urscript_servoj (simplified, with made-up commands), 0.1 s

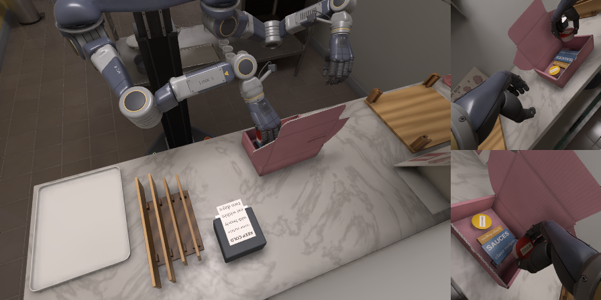R joints -24 81 -73 67 40 -85 64, 455 246 945, 2 0 -100, 93 37 2, 45, tips 15 17 124, 21 77 125, 4 77 126, -12 71 122, -28 73 109. L joints 103 65 -45 86 93 -97 -44, 329 541 1007, 16 -6 -99, -93 34 -17, 42, tips 15 -18 124, 21 -75 126, 4 -76 125, -13 -76 122, -27 -78 109. Torso joints 521. Base. Camera 858 -52 1567, -52 20 -83, 33 94 3
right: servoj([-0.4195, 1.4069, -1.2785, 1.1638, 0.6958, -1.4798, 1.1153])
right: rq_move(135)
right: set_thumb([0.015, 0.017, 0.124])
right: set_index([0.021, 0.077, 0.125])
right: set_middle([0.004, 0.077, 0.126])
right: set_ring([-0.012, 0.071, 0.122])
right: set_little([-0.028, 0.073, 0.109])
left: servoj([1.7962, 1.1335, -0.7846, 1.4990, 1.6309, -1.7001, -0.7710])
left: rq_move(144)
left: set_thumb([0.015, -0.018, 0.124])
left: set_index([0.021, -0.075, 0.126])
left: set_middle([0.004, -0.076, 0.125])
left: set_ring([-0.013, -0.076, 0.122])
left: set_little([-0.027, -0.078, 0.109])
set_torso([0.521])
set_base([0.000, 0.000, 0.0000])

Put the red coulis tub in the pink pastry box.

right: servoj([-0.5538, 1.4324, -1.2723, 0.9705, 0.6889, -1.4122, 1.0876])
right: rq_move(174)
right: set_thumb([0.016, 0.033, 0.121])
right: set_index([0.021, 0.067, 0.124])
right: set_middle([0.004, 0.070, 0.124])
left: servoj([1.7953, 1.1367, -0.7826, 1.5005, 1.6334, -1.7015, -0.7667])
left: set_thumb([0.015, -0.019, 0.124])
left: set_index([0.021, -0.075, 0.125])
left: set_middle([0.004, -0.075, 0.126])
set_torso([0.520])
